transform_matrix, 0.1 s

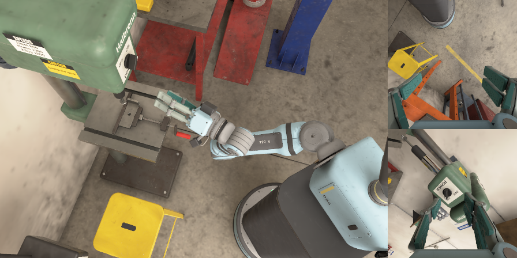R 387 -485 1388, 47 -88 0, 63 33 70, 51. L 551 212 1215, 0 0 -100, 0 100 0, 120. Camera 508 -101 2156, -17 -33 -93, -88 47 0
right matrix: 0.619 0.626 0.473 0.387 0.335 0.335 -0.881 -0.485 -0.710 0.704 -0.002 1.388; gripper: 0.051
left matrix: -1.000 0.000 0.001 0.551 0.000 1.000 0.000 0.212 -0.001 0.000 -1.000 1.215; gripper: 0.120

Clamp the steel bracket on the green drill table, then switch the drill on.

done
